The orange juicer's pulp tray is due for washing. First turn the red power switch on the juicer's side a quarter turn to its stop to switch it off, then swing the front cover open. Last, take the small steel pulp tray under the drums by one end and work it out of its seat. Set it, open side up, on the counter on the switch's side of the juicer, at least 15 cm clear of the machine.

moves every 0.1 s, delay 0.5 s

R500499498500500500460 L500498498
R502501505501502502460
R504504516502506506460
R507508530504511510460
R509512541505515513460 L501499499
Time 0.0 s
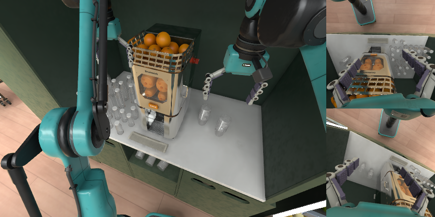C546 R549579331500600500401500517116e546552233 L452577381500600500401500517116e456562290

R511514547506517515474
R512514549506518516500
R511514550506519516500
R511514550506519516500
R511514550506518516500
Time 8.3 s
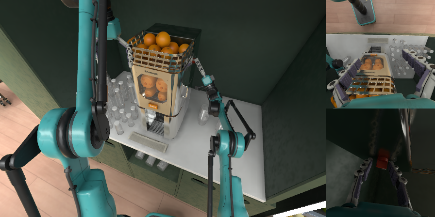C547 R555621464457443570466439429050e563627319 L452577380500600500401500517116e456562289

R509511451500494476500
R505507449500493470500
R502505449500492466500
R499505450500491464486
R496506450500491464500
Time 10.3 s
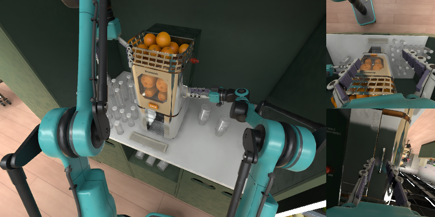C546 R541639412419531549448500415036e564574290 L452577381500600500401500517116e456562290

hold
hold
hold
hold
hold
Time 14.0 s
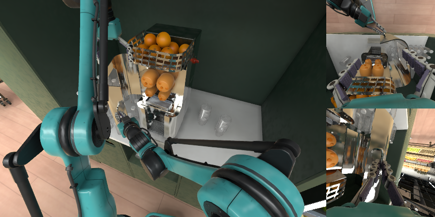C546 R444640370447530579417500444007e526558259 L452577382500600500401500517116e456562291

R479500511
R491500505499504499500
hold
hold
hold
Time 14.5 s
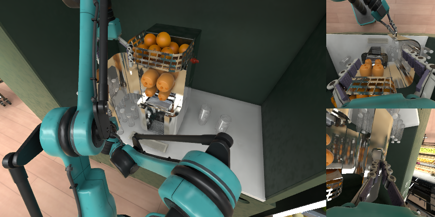C546 R425640376466530589407499465007e512564264 L452577381500600500401500517116e457562291

hold
R502500500500500499513
hold
hold
hold
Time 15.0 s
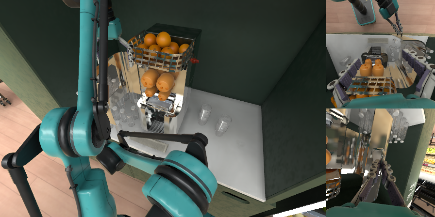C546 R419640378472530591404499471007e506568265 L453577381500600500401500517116e457562290

hold
hold
R504497494
R506494484
R515493476498502500500
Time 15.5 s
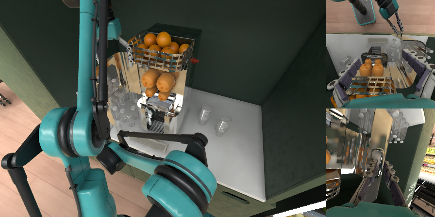C546 R419640378472530591404500471021e507568265 L453577381500600500401500517116e457562290

R529495473496505500500
R545501477493509500500
R558508485491513501500
R565513494489515501500
R568516502488516501500
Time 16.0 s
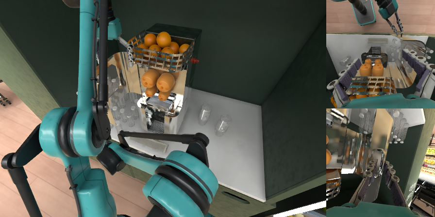C546 R420640376472531591404500471021e507567264 L453577381500600500401500517116e457562290

R568517508488516500508
R567517514488516500500
R565517520488516500500
R562517526489515500500
R560517531490514500500
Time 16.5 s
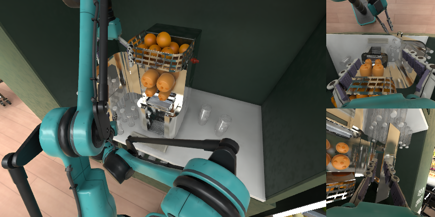C546 R436641369483539591402497483021e515561259 L453577381500600500401500517116e457562291

R558517535490514500500
R556517538491513501500
R554517540491513501500
R554516541491512501500
R553516542491512500500
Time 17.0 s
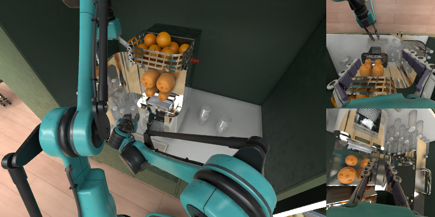C546 R463649376502553585400496505029e522559260 L453577381500600500401500517116e457562290

R552516542492511500500
R550516540492511500500
R544513535493510500500
R537510528494508500500
R525506519496506500500
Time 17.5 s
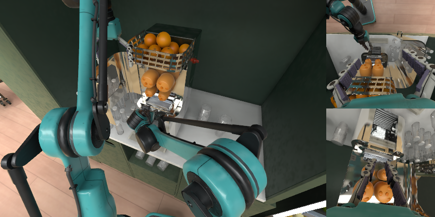C546 R485656391515564575403497523029e523562269 L453577381500600500401500517116e457562290

R515503509
hold
hold
hold
hold
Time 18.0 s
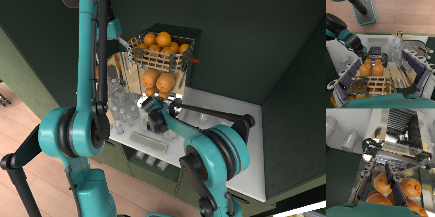C546 R503663407525572564407500537029e525569281 L452577381500600500401500517116e456562289

hold
hold
R501497498
R501496497
hold
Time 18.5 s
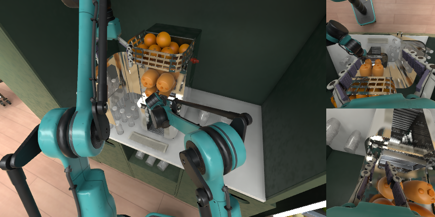C546 R507664410527573562408501540029e525570284 L452577381500600500401500517116e457562290

hold
hold
hold
R503505504500501500496
R505512508501502501500
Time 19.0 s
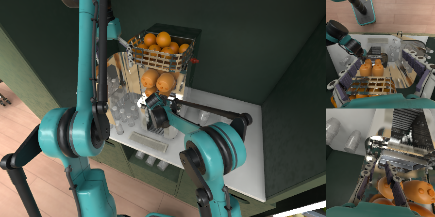C546 R507664410527573562408501540029e525570284 L452577381500600500401500517116e457562290

R508518513501503501500
R509520515
R508518514500502500500
R507515512
R506511509
R505508506
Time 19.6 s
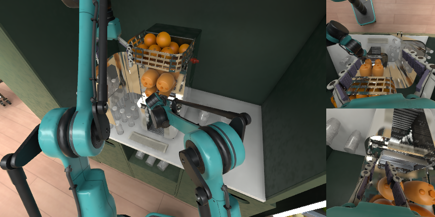C546 R507665410528573562408501540029e525571285 L452577381500600500401500517116e457562290

R504504503
R502501501
hold
hold
R501498499500500500475
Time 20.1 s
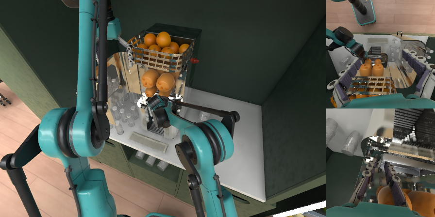C546 R510673416529573562410500543025e524577291 L452577381500600500401500517116e457562289

hold
hold
hold
R501498498
hold
hold
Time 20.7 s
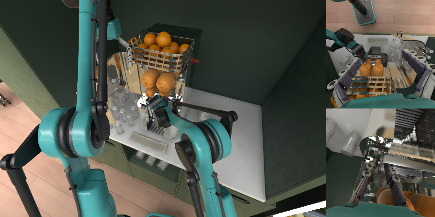C546 R510674418529573562410500543025e524578293 L452577381500600500401500517116e457562289

hold
R501494497
R501490495
R500488488
R499489480
R499491474
R499492473
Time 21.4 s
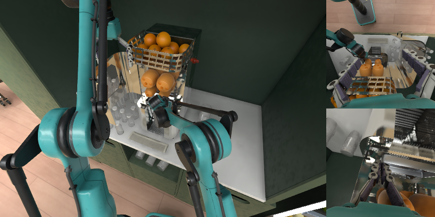C546 R511674418529573562410500543002e524578293 L452577381500600500401500517116e456562289

R500494481
R501497489
hold
hold
hold
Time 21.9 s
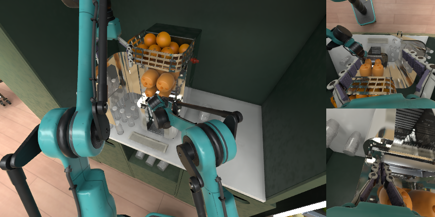C546 R510672414529573562410500543002e525574289 L452577381500600500401500517116e456562289

hold
hold
hold
R501497498
hold
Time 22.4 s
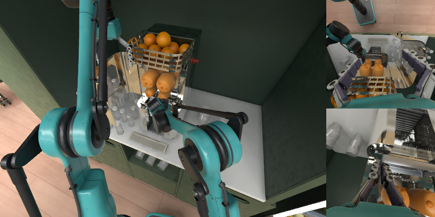C546 R510671409529573562410500543002e525572286 L452577381500600500401500517116e456562290

hold
hold
R512498494501498501500
R525498490501496501500
R542499484501494501500
